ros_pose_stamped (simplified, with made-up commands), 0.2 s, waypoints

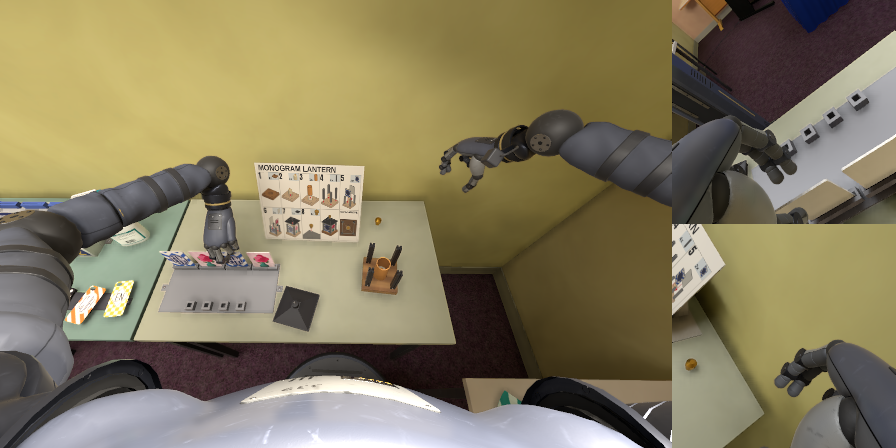R 575 -281 291, 0 0 -100, 87 50 0, 55, tips 15 12 124, 24 82 126, 7 82 125, -10 40 66, -21 39 59. L 438 319 129, 0 0 -100, 100 3 0, 30, tips 15 -24 124, 24 -69 125, 6 -69 125, -10 -40 66, -21 -39 60. Base. Camera 120 3 757, 55 2 -84, 4 -100 0
right_pose: {position: {x: 0.5748, y: -0.2805, z: 0.2912}, orientation: {x: 0.500, y: 0.866, z: 0.000, w: 0.000}}
right_gripper: {position: 0.0549}
right_thumb: {thumb_x: 0.0150, thumb_y: 0.0117, thumb_z: 0.1244}
right_index: {index_x: 0.0240, index_y: 0.0816, index_z: 0.1256}
right_middle: {middle_x: 0.0066, middle_y: 0.0816, middle_z: 0.1250}
right_ring: {ring_x: -0.0097, ring_y: 0.0400, ring_z: 0.0661}
right_little: {little_x: -0.0211, little_y: 0.0394, little_z: 0.0595}
left_pose: {position: {x: 0.4375, y: 0.3185, z: 0.1295}, orientation: {x: 0.697, y: 0.717, z: 0.000, w: 0.002}}
left_gripper: {position: 0.0296}
left_thumb: {thumb_x: 0.0152, thumb_y: -0.0243, thumb_z: 0.1242}
left_index: {index_x: 0.0235, index_y: -0.0691, index_z: 0.1252}
left_middle: {middle_x: 0.0061, middle_y: -0.0686, middle_z: 0.1249}
left_ring: {ring_x: -0.0097, ring_y: -0.0401, ring_z: 0.0661}
left_little: {little_x: -0.0213, little_y: -0.0389, little_z: 0.0595}
base: {forward: 0.0000, left: 0.0000, turn_left: 0.000}

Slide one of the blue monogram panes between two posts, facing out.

right_pose: {position: {x: 0.5746, y: -0.2808, z: 0.2914}, orientation: {x: 0.505, y: 0.863, z: 0.000, w: -0.002}}
right_gripper: {position: 0.0543}
right_index: {index_x: 0.0240, index_y: 0.0818, index_z: 0.1256}
right_middle: {middle_x: 0.0066, middle_y: 0.0811, middle_z: 0.1249}
right_ring: {ring_x: -0.0098, ring_y: 0.0400, ring_z: 0.0662}
right_little: {little_x: -0.0217, little_y: 0.0394, little_z: 0.0589}
left_pose: {position: {x: 0.4389, y: 0.3187, z: 0.1153}, orientation: {x: 0.697, y: 0.717, z: -0.001, w: 0.003}}
left_gripper: {position: 0.0231}
left_thumb: {thumb_x: 0.0152, thumb_y: -0.0281, thumb_z: 0.1242}
left_index: {index_x: 0.0235, index_y: -0.0653, index_z: 0.1252}
left_middle: {middle_x: 0.0061, middle_y: -0.0648, middle_z: 0.1248}
left_ring: {ring_x: -0.0098, ring_y: -0.0406, ring_z: 0.0653}
left_little: {little_x: -0.0211, little_y: -0.0388, little_z: 0.0598}
